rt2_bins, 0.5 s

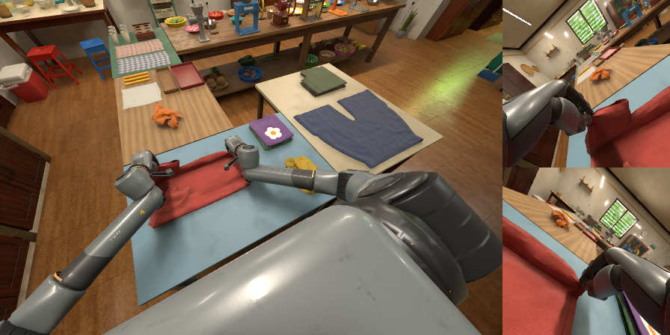R 614 -181 54, 35 0 -94, 94 0 35, 0, tips 16 50 120, 24 55 124, 6 54 124, -13 50 121. L 622 137 129, 34 -1 -94, -94 0 -34, 0, tips 16 -44 121, 24 -55 125, 6 -55 124, -13 -50 121. Base. Camera 113 -32 688, 49 -25 -83, -46 -89 0

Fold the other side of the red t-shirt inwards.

0 119 128 128 129 109 128 255 128 128 128 128 128 128 128 128 128 128 128 128 89 128 126 128 112 128 255 128 128 128 128 128 128 128 128 128 128 128 128 128 128 128
